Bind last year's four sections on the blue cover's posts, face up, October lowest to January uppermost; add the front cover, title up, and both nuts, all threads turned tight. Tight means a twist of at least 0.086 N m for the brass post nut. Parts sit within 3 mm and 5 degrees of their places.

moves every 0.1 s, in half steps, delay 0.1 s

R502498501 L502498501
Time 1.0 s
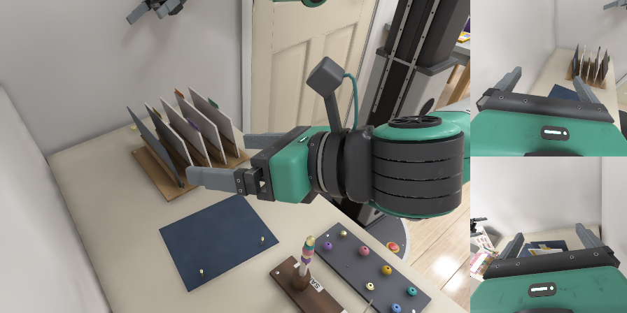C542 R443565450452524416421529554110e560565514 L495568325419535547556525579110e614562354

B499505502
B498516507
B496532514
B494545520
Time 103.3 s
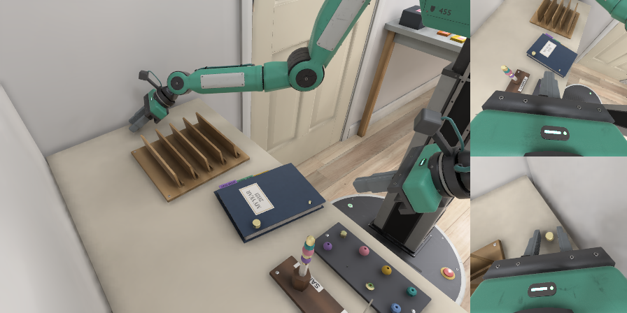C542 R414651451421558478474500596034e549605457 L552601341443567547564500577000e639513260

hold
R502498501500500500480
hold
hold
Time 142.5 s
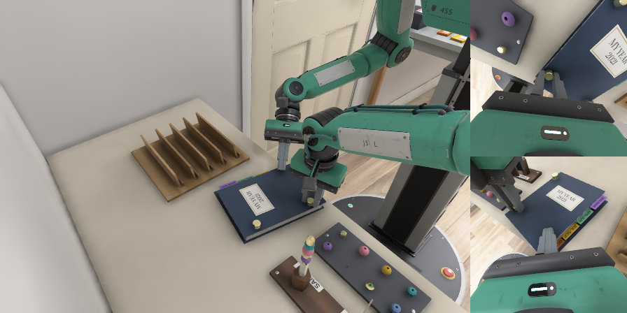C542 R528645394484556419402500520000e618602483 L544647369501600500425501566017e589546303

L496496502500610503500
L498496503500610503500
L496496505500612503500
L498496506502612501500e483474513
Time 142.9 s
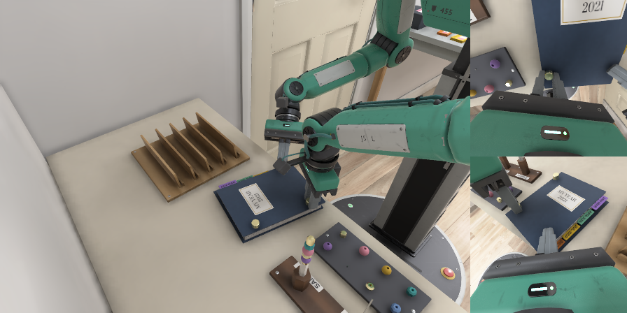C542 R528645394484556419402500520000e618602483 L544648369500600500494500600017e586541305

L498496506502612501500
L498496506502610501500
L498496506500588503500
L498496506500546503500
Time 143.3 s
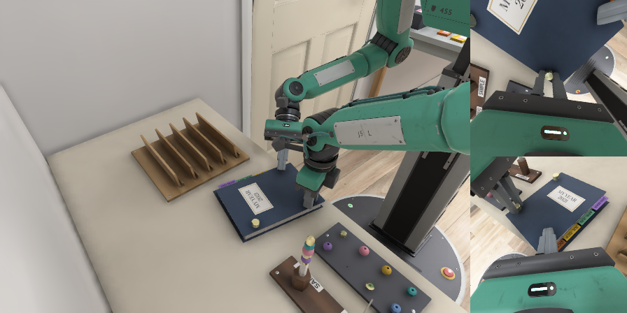C542 R528645394484556419402500520000e618602483 L543648369501600500566500575017e583536307

L498496506502514501500
hold
hold
hold
L501496506502500501510
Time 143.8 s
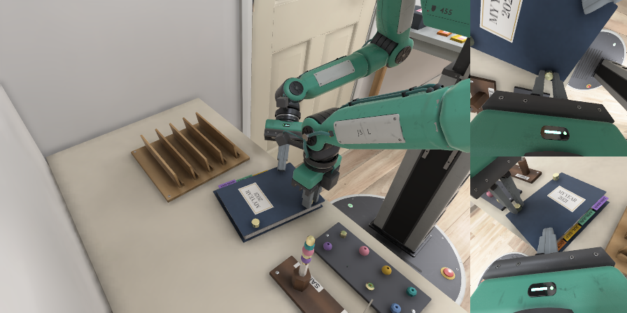C542 R528645394484556419402500520000e618602483 L543648369500600499574500567017e582536307

hold
L500496503
L500498500500498500500
L501498498500476500500e499500502
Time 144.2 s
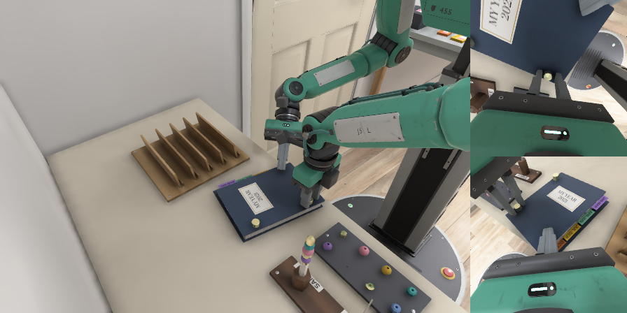C542 R528645394484556419402500520000e618602483 L543647370500600500574500567027e582535307

L503500500500436500500
L503498500500406500500
L503500500500394500500e511520491
L500498500500394500500
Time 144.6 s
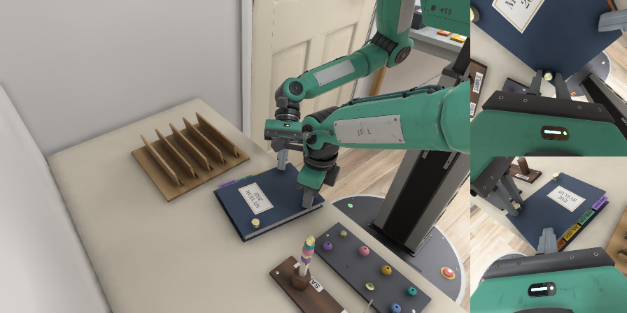C542 R528645394484556419402500520000e618602483 L543647370500600500535500594027e584538306

L501500498500392500500
L503500500500392500500e515524489
L503498500500394500500
L502498501500394500500e513522492
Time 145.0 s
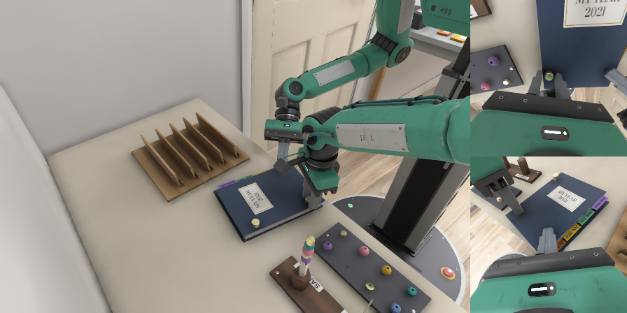C542 R528645394484556419402500520000e618602483 L543647369500600500468500595027e586542304

L501500498500392500500
L500498500500394500500
L502498501500394500500e516526494
L503498500500392500500
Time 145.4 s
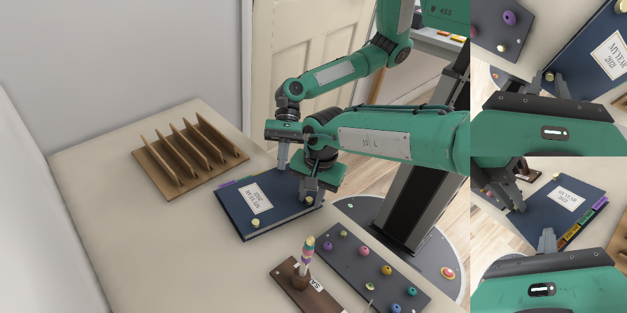C542 R528645394484556419402500520000e618602483 L543647370500600500412500547027e589547303

L501500498500394500500
L501500498500394500500e518528496
L501500498500394500500
L502500501500394500500
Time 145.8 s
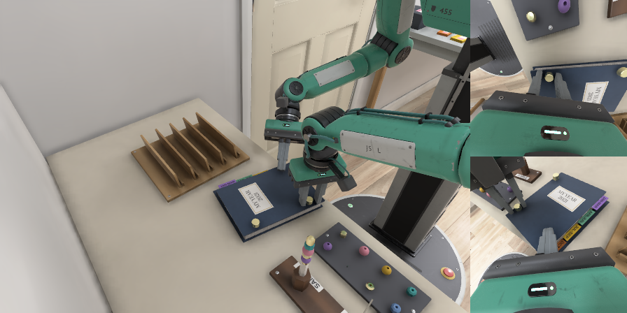C542 R528645394484556419402500520000e618602483 L543647369500600500404500472027e593553302

L503500500500394500500e520532500
L502498501500394500500
L503498500500394500500
L503500500500392500500e525536503
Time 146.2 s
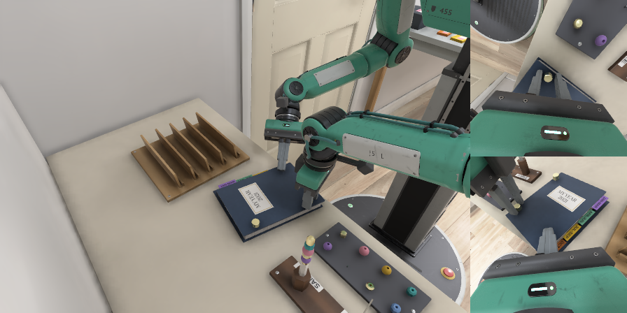C542 R528645394484556419402500520000e618602483 L543647370500600500450500413027e597560301

L503500500500392500500
L500500500500394500500
L500500500500394500500e526538509
L503498500500394500500
